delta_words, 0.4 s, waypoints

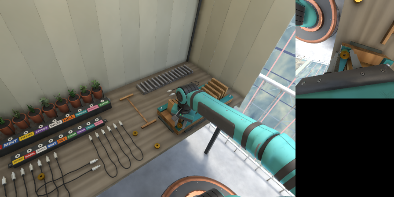R 191 738 553, 0 100 0, -90 0 43, 31. Base. Camera 805, 2 70 71, 100 -3 0

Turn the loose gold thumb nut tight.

R right 1 ccw 57 B500499500
